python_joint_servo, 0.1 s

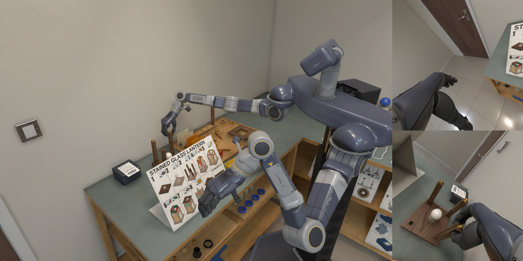R joints 59 79 -62 27 94 -73 -61, 572 -575 186, 1 3 -100, 93 36 2, 16, tips 15 32 124, 23 62 125, 6 62 125, -10 43 56, -22 42 51. L joints 28 70 -31 98 36 -116 25, 535 209 362, 0 0 -100, -100 0 0, 96, tips 15 12 123, 21 -106 124, 4 -106 125, -13 -107 122, -28 -104 102. Torso joints 573. Base. Camera 733 759 963, -20 -84 -49, -96 26 -4
right.servo_j([1.036, 1.387, -1.078, 0.463, 1.634, -1.279, -1.070])
right.gripper.move(0.016)
right.move_thumb(0.015, 0.032, 0.124)
right.move_index(0.023, 0.062, 0.125)
right.move_middle(0.006, 0.062, 0.125)
right.move_ring(-0.010, 0.043, 0.056)
right.move_little(-0.022, 0.042, 0.051)
left.servo_j([0.480, 1.217, -0.545, 1.704, 0.631, -2.024, 0.434])
left.gripper.move(0.096)
left.move_thumb(0.015, 0.012, 0.123)
left.move_index(0.021, -0.106, 0.124)
left.move_middle(0.004, -0.106, 0.125)
left.move_ring(-0.013, -0.107, 0.122)
left.move_little(-0.028, -0.104, 0.102)
torso.move(0.573)
base.move(0.000, 0.000, 0.000)

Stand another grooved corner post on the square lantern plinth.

right.servo_j([1.034, 1.377, -1.076, 0.459, 1.631, -1.272, -1.077])
right.gripper.move(0.001)
right.move_thumb(0.016, 0.043, 0.120)
right.move_index(0.022, 0.056, 0.124)
right.move_middle(0.006, 0.057, 0.122)
right.move_little(-0.022, 0.041, 0.051)
base.move(0.000, 0.000, -0.001)
